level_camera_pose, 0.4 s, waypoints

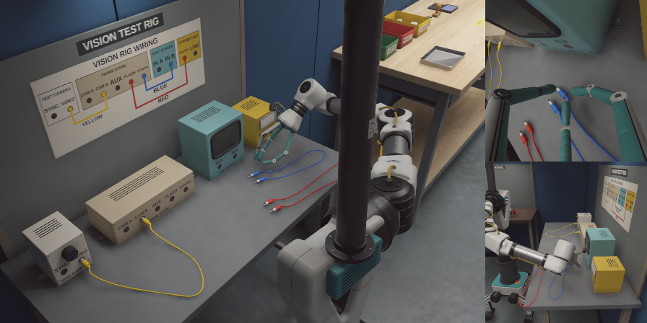R 44 962 1282, -61 69 -38, 59 72 36, 26, tips 0 -26 200, 14 8 199, -14 8 199. Base. Camera 1010, -1 60 80, 100 2 0
R511741571439569462559572536026t500500500i500500500m500500500 B500500500

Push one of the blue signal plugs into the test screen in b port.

R508746564431569477565572522027i501501500m499500500
